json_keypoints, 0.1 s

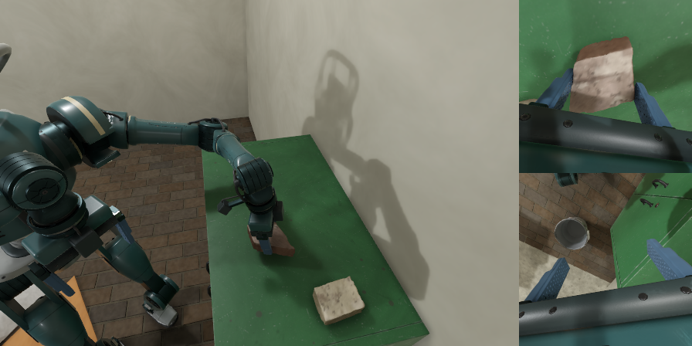R 351 30 181, 0 0 -100, 0 100 0, 110. L 541 322 59, 15 9 -98, -43 90 2, 80. Camera 726 -5 624, -40 61 -68, 83 55 0
{"right": {"points": [351.4, 29.6, 300.7, 351.3, -35.4, 180.7, 351.4, 94.6, 180.7]}, "left": {"points": [523.2, 310.6, 176.7, 519.4, 367.2, 59.7, 562.1, 276.4, 57.4]}}

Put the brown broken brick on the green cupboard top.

{"right": {"points": [351.1, 29.4, 300.8, 351.1, -35.5, 180.7, 351.2, 94.5, 180.8]}, "left": {"points": [521.6, 310.6, 169.7, 520.0, 363.0, 52.6, 558.7, 280.8, 50.5]}}
